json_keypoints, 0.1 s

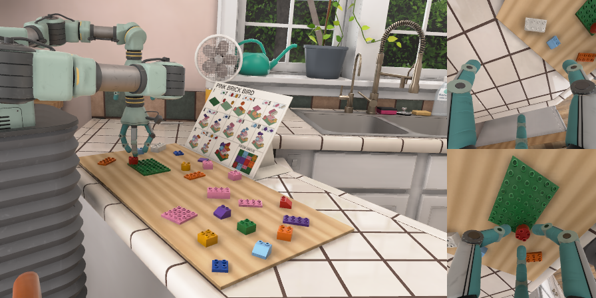R 472 89 64, 1 -1 -100, -99 11 -1, 42, tips 0 -29 146, 25 15 146, -25 15 146. L 600 320 193, 0 0 -100, -44 -90 0, 142, tips 0 82 147, 71 -41 147, -71 -41 147. Base. Camera -137 -999 442, 65 70 -28, 74 -67 5
{"right": {"points": [471.1, 90.0, 184.3, 503.0, 85.3, 64.6, 441.1, 91.9, 64.0], "thumb": [0.0, -29.1, 146.0], "index": [25.3, 14.5, 145.9], "middle": [-25.2, 14.6, 145.8]}, "left": {"points": [599.3, 320.8, 313.5, 564.1, 247.8, 193.5, 635.6, 393.2, 193.4], "thumb": [0.0, 82.0, 146.6], "index": [71.1, -41.0, 146.5], "middle": [-71.1, -41.1, 146.5]}, "base": [0.0, 0.0, 0.000]}

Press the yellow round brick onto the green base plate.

{"right": {"points": [508.6, 48.3, 196.3, 540.5, 36.6, 76.6, 478.6, 58.6, 76.0], "thumb": [0.0, -30.6, 146.7], "index": [26.0, 14.7, 146.1], "middle": [-27.2, 15.6, 146.7]}, "left": {"points": [599.5, 320.3, 313.2, 564.3, 247.4, 193.2, 635.9, 392.8, 193.2]}, "base": [-0.1, 0.1, 0.000]}
